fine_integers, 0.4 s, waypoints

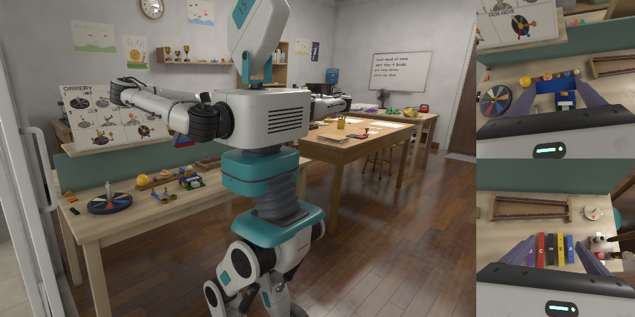R 420 -386 180, 49 -7 -87, -15 -99 0, 106. L 458 78 218, 67 5 -74, 5 -100 -2, 95. Base. Camera -613 666 517, 73 -62 -30, -65 -76 0
42027,-38559,18001,29896,-2182,7957,10603,45821,7791,21804,-28984,-651,-11234,9507,0,0,0

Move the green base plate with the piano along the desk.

42033,-38565,18004,29897,-2183,7961,10603,43820,-2441,14454,-30396,6881,-9397,8507,-8,1,2
